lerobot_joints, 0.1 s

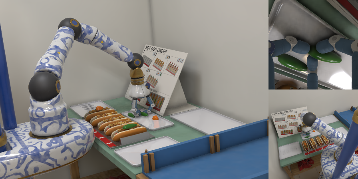R joints -55 56 -48 95 49 52 73, 525 189 1, 1 -1 -100, 8 -100 1, 14, tips 0 -15 130, 14 6 130, -14 6 130. Torso joints 547. Base. Camera -301 -1544 609, 41 88 -24, 89 -44 -9
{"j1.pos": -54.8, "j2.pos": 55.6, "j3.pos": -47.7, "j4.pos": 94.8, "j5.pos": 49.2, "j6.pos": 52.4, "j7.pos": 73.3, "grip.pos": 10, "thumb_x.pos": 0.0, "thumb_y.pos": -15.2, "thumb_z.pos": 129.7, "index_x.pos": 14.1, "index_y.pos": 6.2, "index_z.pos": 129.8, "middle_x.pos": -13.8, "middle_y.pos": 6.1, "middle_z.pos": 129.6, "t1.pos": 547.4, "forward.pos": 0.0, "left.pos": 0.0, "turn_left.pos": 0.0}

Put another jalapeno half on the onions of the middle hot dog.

{"j1.pos": -54.8, "j2.pos": 55.6, "j3.pos": -47.7, "j4.pos": 94.8, "j5.pos": 49.1, "j6.pos": 52.4, "j7.pos": 73.4, "grip.pos": 0, "thumb_x.pos": 0.0, "thumb_y.pos": -4.6, "thumb_z.pos": 123.6, "index_x.pos": -3.8, "index_y.pos": -1.8, "index_z.pos": 117.8, "middle_x.pos": 3.1, "middle_y.pos": -2.0, "middle_z.pos": 117.6, "t1.pos": 547.4, "forward.pos": 0.0, "left.pos": 0.1, "turn_left.pos": 0.0}
